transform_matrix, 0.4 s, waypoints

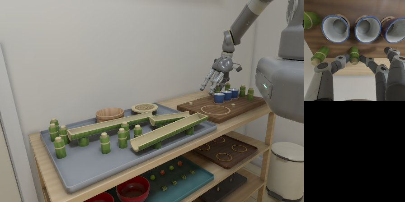R 274 -682 81, 20 -8 -98, 56 83 5, 24, tips 0 -25 175, 30 94 176, 0 23 177, -30 95 176. Base. Camera 240 514 355, 33 -90 -29, -94 -33 -4
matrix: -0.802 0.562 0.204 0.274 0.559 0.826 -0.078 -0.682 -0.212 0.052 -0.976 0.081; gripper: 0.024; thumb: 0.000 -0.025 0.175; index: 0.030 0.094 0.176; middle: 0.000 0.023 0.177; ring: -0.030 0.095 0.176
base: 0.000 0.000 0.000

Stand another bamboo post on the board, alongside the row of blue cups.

matrix: -0.802 0.562 0.203 0.274 0.559 0.826 -0.077 -0.682 -0.211 0.052 -0.976 0.080; gripper: 0.033; thumb: 0.000 -0.030 0.175; index: 0.030 0.095 0.175; middle: 0.000 0.028 0.178; ring: -0.030 0.096 0.176
